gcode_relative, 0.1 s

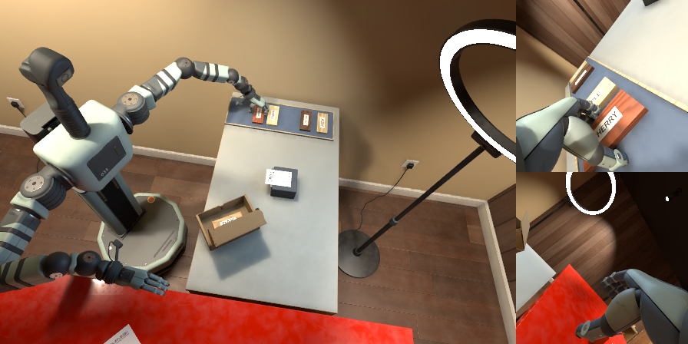R 553 -249 1160, 56 15 -81, 78 21 58, 66, tips 12 0 105, 17 79 105, 4 78 105, -10 79 102. L 366 714 881, 0 0 -100, -92 -39 0, 67, tips 13 1 104, 18 -79 105, 3 -80 105, -11 -80 102. Base. Camera 847 -297 2179, -20 46 -86, 86 50 7

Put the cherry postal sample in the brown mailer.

T1 G91 G1 X0.0 Y0.0 Z0.0 A0.0 B0.0 C0.0 S65.9
T2 G91 G1 X0.9 Y0.4 Z0.1 A0.0 B0.0 C0.0 S50.5
T2 M100 (thumb) 0.0 -3.5 0.0
T2 M100 (index) 0.0 3.7 0.0
T2 M100 (middle) 0.0 3.5 0.0
T2 M100 (ring) 0.0 3.3 0.0
